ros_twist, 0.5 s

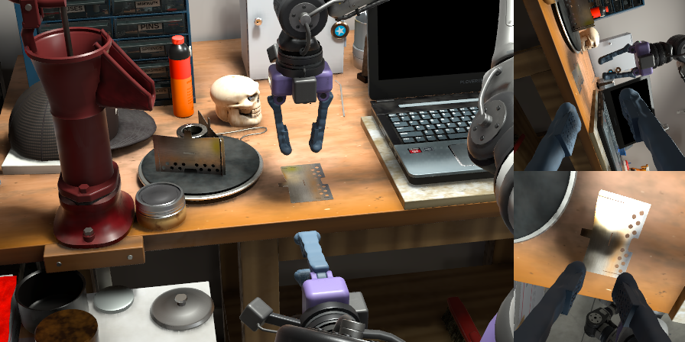R 260 -547 87, 0 0 -100, -100 0 0, 28. L 300 -259 81, 0 -100 0, 0 0 100, 40. Camera 450 561 701, -10 -86 -51, -99 13 -3

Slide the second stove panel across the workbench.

right_twist: {linear: {x: -0.020, y: -0.050, z: -0.117}, angular: {x: 0.00, y: 0.00, z: 0.00}}
right_gripper: {position: 0.028}
left_twist: {linear: {x: 0.000, y: 0.000, z: 0.000}, angular: {x: 0.00, y: 0.00, z: 0.00}}
left_gripper: {position: 0.040}
